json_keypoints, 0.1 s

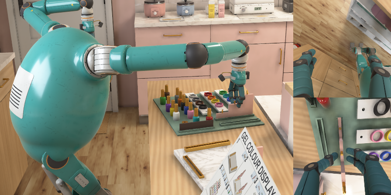R 579 -390 77, 2 4 -100, 34 94 4, 19, tips 0 -19 145, 12 18 146, -12 18 146. L 265 349 218, 0 0 -100, 0 -100 0, 126, tips 0 75 145, 12 -74 147, -12 -74 147. Base. Camera -642 -1681 750, 49 80 -34, 85 -53 -4
{"right": {"points": [577.3, -395.3, 197.0, 572.4, -408.9, 76.3, 585.8, -372.1, 78.0], "thumb": [0.0, -18.6, 145.0], "index": [11.5, 17.5, 146.2], "middle": [-11.5, 17.8, 146.3]}, "left": {"points": [264.6, 349.6, 338.2, 264.6, 276.3, 218.3, 264.6, 422.4, 218.1], "thumb": [0.0, 75.1, 145.4], "index": [11.5, -74.1, 146.5], "middle": [-11.5, -74.1, 146.5]}, "base": [0.0, 0.0, 0.000]}

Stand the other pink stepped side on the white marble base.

{"right": {"points": [576.8, -395.5, 194.4, 573.3, -405.8, 73.8, 584.2, -375.6, 75.2], "thumb": [0.0, -14.6, 145.0], "index": [11.5, 13.5, 146.2], "middle": [-11.5, 13.8, 146.3]}, "left": {"points": [264.7, 349.7, 338.1, 264.6, 276.4, 218.2, 264.6, 422.5, 218.0]}}
